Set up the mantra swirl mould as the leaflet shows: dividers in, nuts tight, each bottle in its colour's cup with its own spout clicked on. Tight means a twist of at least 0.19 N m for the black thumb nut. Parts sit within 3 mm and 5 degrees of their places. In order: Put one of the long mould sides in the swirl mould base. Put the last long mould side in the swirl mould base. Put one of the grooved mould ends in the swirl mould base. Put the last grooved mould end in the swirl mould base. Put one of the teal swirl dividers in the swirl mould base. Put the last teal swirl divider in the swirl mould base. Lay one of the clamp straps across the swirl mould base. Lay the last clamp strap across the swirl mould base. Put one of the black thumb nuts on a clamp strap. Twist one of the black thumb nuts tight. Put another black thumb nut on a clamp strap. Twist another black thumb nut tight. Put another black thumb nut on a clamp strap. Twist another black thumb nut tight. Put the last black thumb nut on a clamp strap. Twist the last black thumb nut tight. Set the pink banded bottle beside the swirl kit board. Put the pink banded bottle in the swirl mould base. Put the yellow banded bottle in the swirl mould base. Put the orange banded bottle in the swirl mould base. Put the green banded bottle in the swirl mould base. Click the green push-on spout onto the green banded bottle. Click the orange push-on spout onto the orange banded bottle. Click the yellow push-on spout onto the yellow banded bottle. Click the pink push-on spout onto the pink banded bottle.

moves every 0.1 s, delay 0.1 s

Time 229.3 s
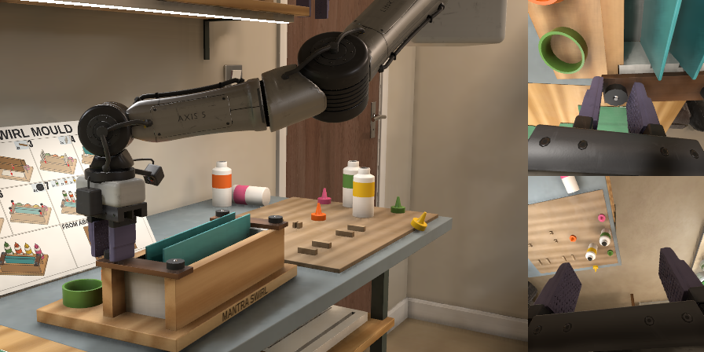C509 R533467745500600500552500585094e611396749 L445566495500600500577500436031e524502504

L500500500500450499500
L501500501500449499500
L500500501499449500500
L500500500499449500500
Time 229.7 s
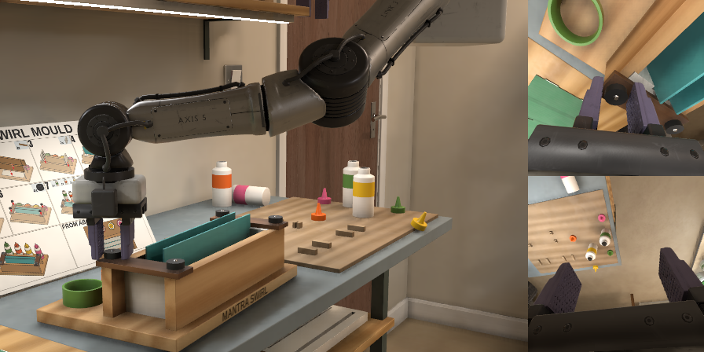C509 R533467745500600500552500585094e611396749 L445566495500600501600500500031e525504506

L500500500500449500500
L500500500500449500500
L500500500500449500500
L500500501500449500500
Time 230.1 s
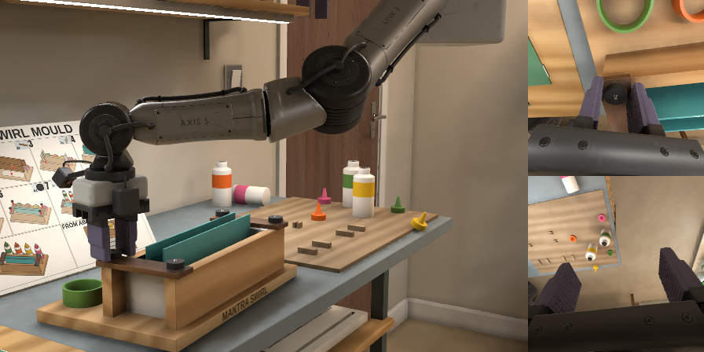C509 R533467745500600500552500585094e611396749 L445566495500600500564500577031e525507508

L500500500500449500500
L499500500500449500500
L500500500500449500500
L501500500500448500500
